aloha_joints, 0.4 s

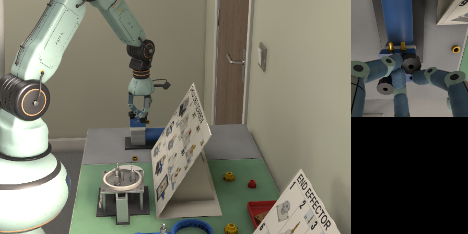R joints -24 27 111 -4 37 168, 412 190 122, 0 0 -100, -78 -63 0, 17, tips 0 -19 147, -4 15 138, -11 -10 139. Torso joints 302. Base. Camera -162 -1460 878, 36 84 -40, 92 -39 0
[-0.420, 0.463, 1.940, -0.065, 0.645, 2.933, 0.12, 0.000, -0.019, 0.147, -0.004, 0.015, 0.138, -0.011, -0.010, 0.139, 0.302, 0.000, 0.000, 0.000]

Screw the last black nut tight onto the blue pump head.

[-0.417, 0.463, 1.943, -0.068, 0.641, 2.930, 0.30, 0.000, -0.030, 0.146, 0.024, 0.020, 0.146, -0.028, 0.011, 0.145, 0.302, 0.000, 0.000, 0.000]
